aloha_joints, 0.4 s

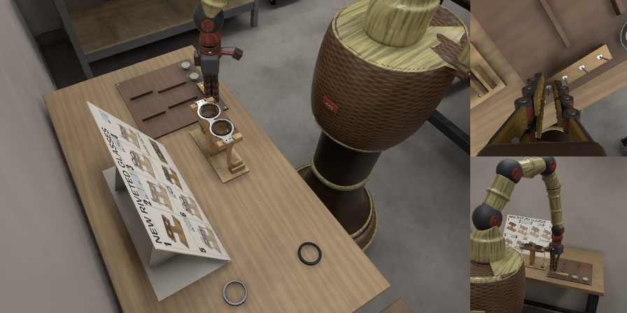R joints 34 30 40 94 -1 16 0, 442 -283 47, 1 -1 -100, -56 -83 1, 12. Torso joints 415. Base. Camera 860 465 858, -34 -49 -80, -83 56 1
[0.601, 0.516, 0.703, 1.634, -0.014, 0.274, 0.002, 0.09, 0.415, 0.000, 0.000, 0.000]

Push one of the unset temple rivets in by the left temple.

[0.603, 0.520, 0.701, 1.632, 0.001, 0.277, -0.016, 0.00, 0.415, 0.000, 0.000, 0.000]
